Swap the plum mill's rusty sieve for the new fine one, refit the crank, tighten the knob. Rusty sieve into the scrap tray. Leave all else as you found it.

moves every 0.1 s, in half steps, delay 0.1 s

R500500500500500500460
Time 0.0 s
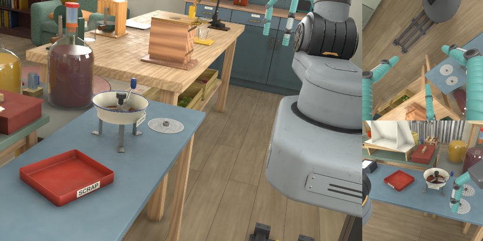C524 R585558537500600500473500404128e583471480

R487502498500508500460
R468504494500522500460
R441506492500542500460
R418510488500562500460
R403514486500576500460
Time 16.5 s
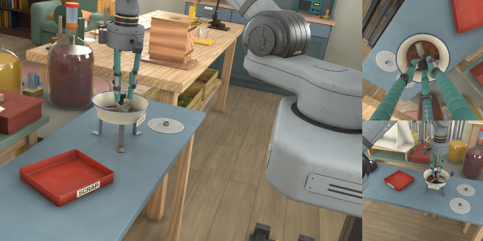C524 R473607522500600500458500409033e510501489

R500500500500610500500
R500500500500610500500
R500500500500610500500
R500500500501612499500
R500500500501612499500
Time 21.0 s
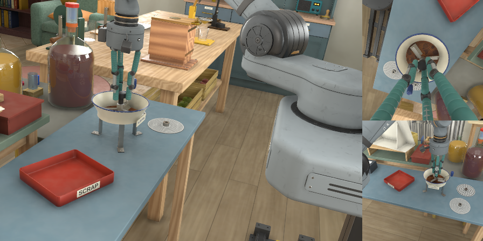C524 R473606522500600500447500415026e509501488

R501496501500398500500
R501498501500400500500
R501498501500400500500
R501498501500398500500
R500496503500398500500
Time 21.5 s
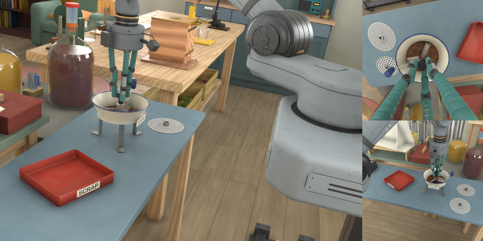C524 R473606522500600500539500408026e511501489

R500496503500400500500
R500498503500400500500
R500498503501400501500
R500496500501400501500
R500496500500404500500
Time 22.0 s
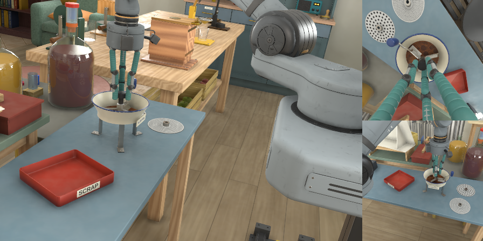C524 R473606522500600500597500478026e512502490

R500498500500412500500
R500498500501434501500
R500498500500468500500
hold
hold
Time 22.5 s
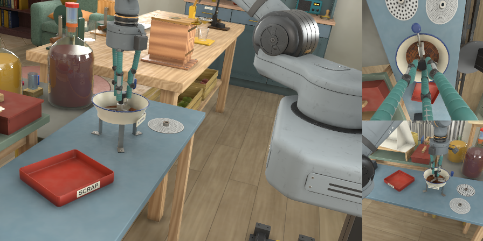C524 R473606522500600500594500534026e512503490

R500500500
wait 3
R500498500500502500510
R500498500500510500507
R500498500500528500500
R500498500500550500500
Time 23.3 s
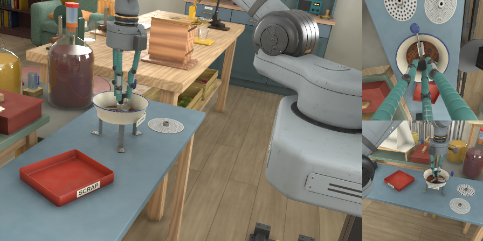C524 R473606522500600500596500528026e512503490

R500498500500576500500
R500500500500598500500
R500502500500610500500
R500502500500612500500
R500500500500610500500
